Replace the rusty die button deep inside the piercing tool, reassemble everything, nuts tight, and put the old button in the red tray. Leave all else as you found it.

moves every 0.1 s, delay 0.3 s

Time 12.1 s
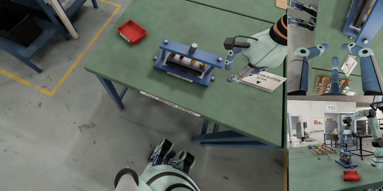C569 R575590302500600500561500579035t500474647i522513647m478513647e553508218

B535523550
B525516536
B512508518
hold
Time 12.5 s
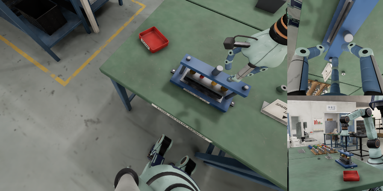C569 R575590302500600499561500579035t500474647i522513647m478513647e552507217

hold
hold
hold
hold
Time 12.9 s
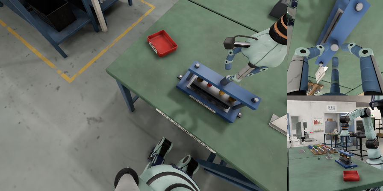C569 R575590302500600500561500579035t500474647i522513647m478513647e553508220

hold
R502505501
R504511502499500500500
R503516501
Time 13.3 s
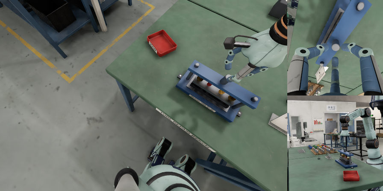C569 R575590302500600500561500579035t500474647i522513647m478513647e553507220

R501519500
R500519500
R500518500
R500514500
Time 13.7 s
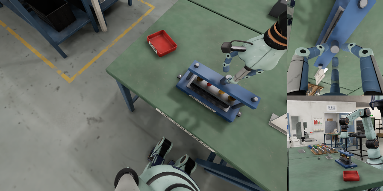C569 R576595303500600499561501579035t500474647i522513647m478513647e553508222

R500508500
hold
R500501500
Rt500505500i495497500m505497500
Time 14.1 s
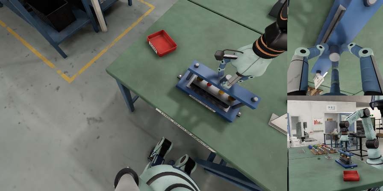C569 R576602303500600499561501579035t500474647i522513647m478513647e554509224

hold
Rt500505500
Rt500505500i495497500m505497500
Rt500505500i495497500m505497500
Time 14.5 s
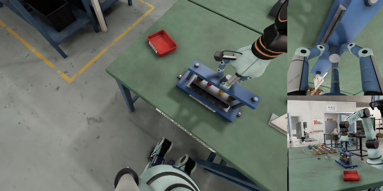C569 R576602303500600499561501579031t500476647i520512647m480512647e554509224

Rt500502500i495497500m505497500
Rt500507497i491495495m510494495
Rt500521488i474485481m526485481
Rt500533478i462478464m538478464
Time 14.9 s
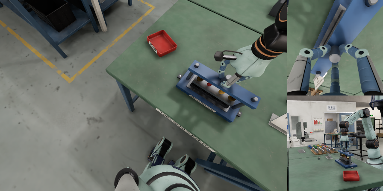C569 R576602303500600499561501579022t500480647i516509648m484509648e554509224

Rt500535475i460477460m540477459
Rt500534476i461478461m540477461
R500496500i461478462
R500491500t500533477
R500485500
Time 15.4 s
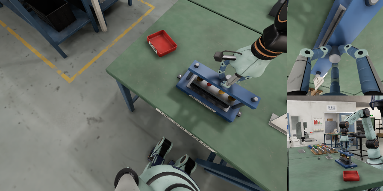C569 R576603303500600499561501579018t500483646i514508646m485508646e554509225

R499478500
R499472500
R500464500
R500472500
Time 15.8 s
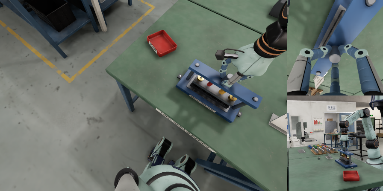C569 R576599303500600499561501579018t500483646i514508646m485508646e554508223

R500486499
hold
hold
R510496512
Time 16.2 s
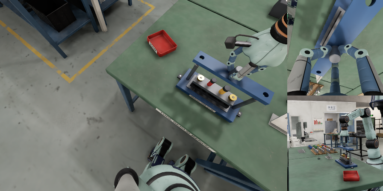C569 R576590303500600499561501579018t500483646i514508646m485508646e553508221

R520496526
R528499536
R532501540
R532504540
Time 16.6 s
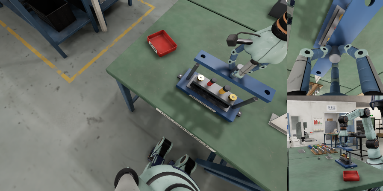C569 R579590306500600499561501579018t500483646i514508646m485508646e554509224

R531507540
R530512538
R529517536
R527524534
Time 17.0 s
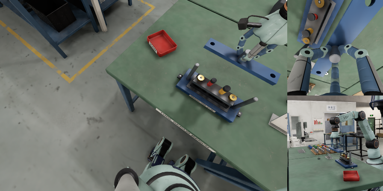C569 R592593324500600498561502579018t500483646i514508646m485508646e561517241

R523530530
R518537524
R513541517
R508539510
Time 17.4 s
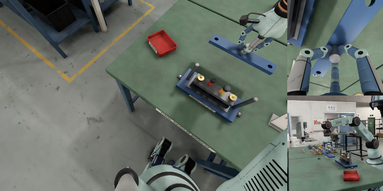C569 R605606341500600498561502579018t500483646i514508646m485508646e571536262

R504533505
R500522501
R499511499
R499503499501500500500
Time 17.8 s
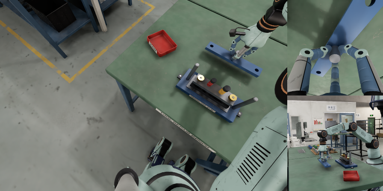C569 R609625346500600498561502579018t500483646i514508646m485508646e575546268

R500503499t500526484i468481474m533481473
Rt500509495i487493493m513493493
Rt500499500i501500500m499500500
Rt500497500i502501500m497501500
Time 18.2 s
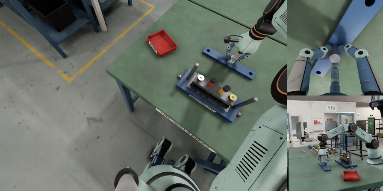C569 R609630346500600499561501579018t500483646i514508646m486508646e575547269

Rt500496500i504502500m496502500
Rt500493500i507504499m493504499
Ri507504500m494504500
Rt500497501i504503500m496503500
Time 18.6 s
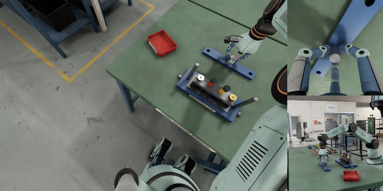C569 R610630346500600499561500579023t500480646i517510647m483510647e575547269

hold
hold
R499485499t500502499i497498499m503498499
R498469497t500501500i499499500m501499500
R494460490t500499500
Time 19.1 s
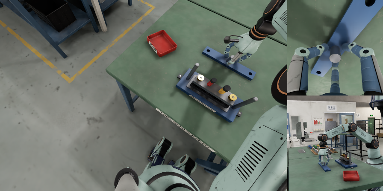C569 R610630346500600499561501579036t500474647i523513646m477513646e575547269

R489459482t500499501
R483463472t500499500
R479472465
R476480460
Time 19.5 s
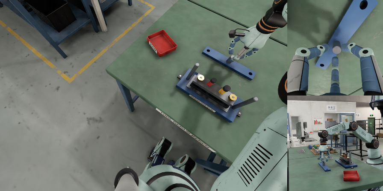C569 R608619344500600499561500579034t500475646i522512646m479512646e574542266

R475487458
R475492457
R474496456
R474498457
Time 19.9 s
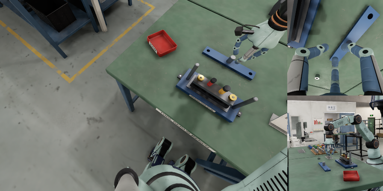C569 R599606328500600500561500579035t500474647i522513646m478512646e565521247

R474499458
R477500463
R483500472
R491500485
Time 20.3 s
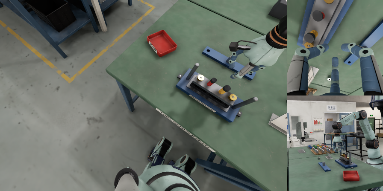C569 R589604311500600500561500579035t500474647i522513646m478512646e559513234

hold
hold
R501500501499500500500
hold
